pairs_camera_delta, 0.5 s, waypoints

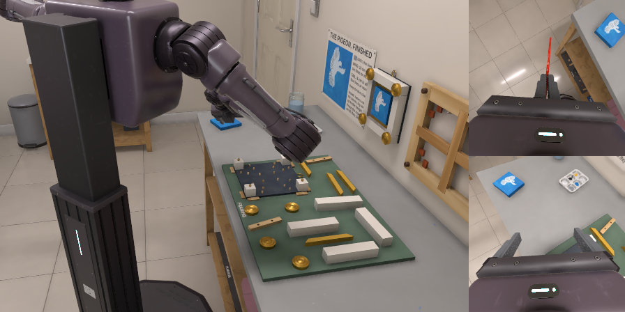R 14 -122 1414, 30 33 89, 95 3 -33, 110. L -372 -266 1605, 15 62 77, 92 19 -34, 3. Base. Camera 725, 1 -88 -47

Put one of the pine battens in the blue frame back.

R: position x=+99 y=+125 z=-117 rotation rx=-16.0 ry=+0.5 rz=+3.6 | L: position x=+0 y=+0 z=-1 grip=-3 | base forward=+0 left=+0 turn_left=+0.0
